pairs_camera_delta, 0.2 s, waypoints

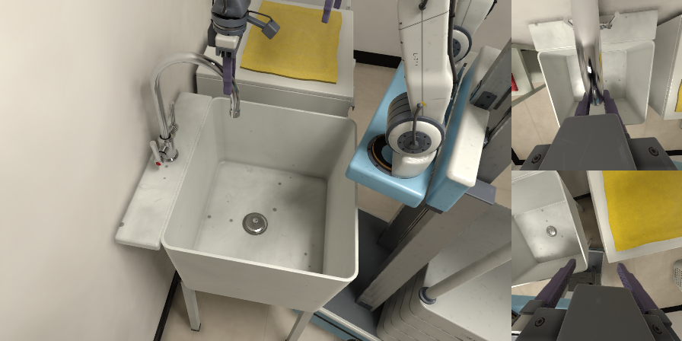R 212 -445 997, -6 60 79, 48 -68 55, 80. L -59 -191 793, -7 60 80, 17 -78 60, 23. Camera 1671, 6 -60 -79

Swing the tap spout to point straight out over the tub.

L: position x=+0 y=-1 z=-1 grip=+27
